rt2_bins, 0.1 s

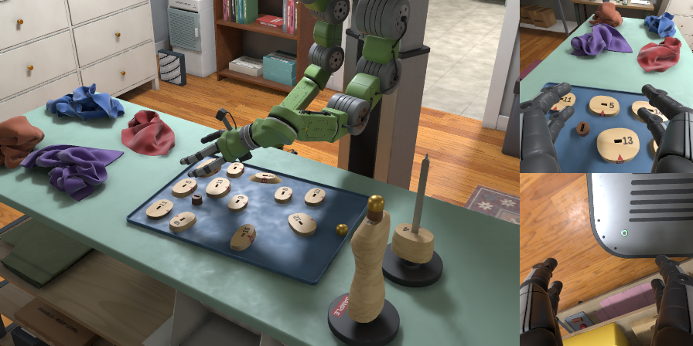R 179 -183 436, 0 0 -100, 0 100 0, 126, tips 18 -74 147, 18 74 147, -18 74 147, -18 -74 147. L 630 196 892, 54 -68 -50, -78 -62 1, 94, tips 18 55 147, 18 -55 146, -18 -55 147, -18 55 146. Base. Camera 1134 1383 1627, -42 -74 -52, -87 50 -1

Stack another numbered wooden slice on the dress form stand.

0 128 128 128 128 128 128 0 128 128 128 128 128 128 128 128 128 128 128 128 135 119 120 128 129 121 66 128 128 128 128 128 128 128 128 128 128 128 128 128 128 128
